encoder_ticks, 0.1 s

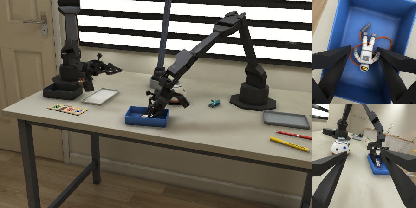R joints 34 12 134 118 69 11, 300 -105 153, 1 100 -4, 95 1 32, 66. L joints 42 28 95 18 32 139, 431 89 17, 20 -41 -89, -93 -37 -4, 50. Camera 1594 471 542, -89 -27 -36, -30 95 3
2435,2181,3573,3394,2839,2175,66,2527,2368,3134,2258,2415,3633,50

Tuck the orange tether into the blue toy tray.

2435,2181,3573,3394,2839,2175,66,2527,2367,3131,2255,2426,3637,50
